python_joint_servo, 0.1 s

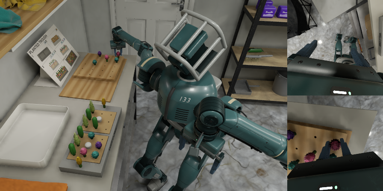R joints 104 137 -82 50 -115 87 -149, -195 -784 70, -9 -15 -98, -86 51 0, 32. L joints 139 59 -96 112 -52 113 -121, 320 260 352, 0 0 -100, 0 -100 0, 110. Torso joints 364. Base. Camera 727 416 960, -54 -53 -66, -71 70 2
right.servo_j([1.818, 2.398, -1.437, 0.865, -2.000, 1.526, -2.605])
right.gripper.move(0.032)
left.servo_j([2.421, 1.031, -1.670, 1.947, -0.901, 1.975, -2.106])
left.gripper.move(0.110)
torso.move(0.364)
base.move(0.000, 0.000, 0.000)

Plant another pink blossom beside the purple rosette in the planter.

right.servo_j([1.805, 2.397, -1.426, 0.868, -1.994, 1.534, -2.603])
right.gripper.move(0.000)
